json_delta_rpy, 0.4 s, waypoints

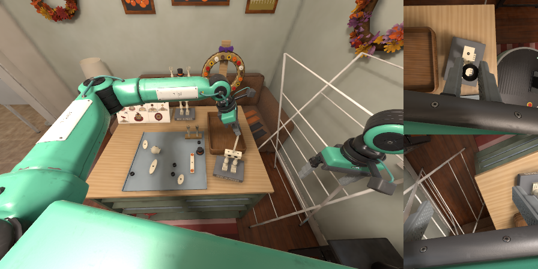R 389 -324 345, 0 0 -100, 0 100 0, 110. L 557 -61 341, 0 -47 -88, -100 0 0, 20. Base. Head 11 47. Camera 134 13 747, 67 13 -73, 19 -98 0

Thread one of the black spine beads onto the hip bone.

{"right": {"position": {"x": 0.0, "y": 0.2, "z": 0.0}, "rotation": {"roll": -0.1, "pitch": -0.1, "yaw": 0.0}}, "left": {"position": {"x": -1.0, "y": -11.9, "z": -8.0}, "rotation": {"roll": -0.1, "pitch": 0.0, "yaw": 0.4}, "grip": 0.09}, "head": {"pan": -0.1, "tilt": 0.0}}
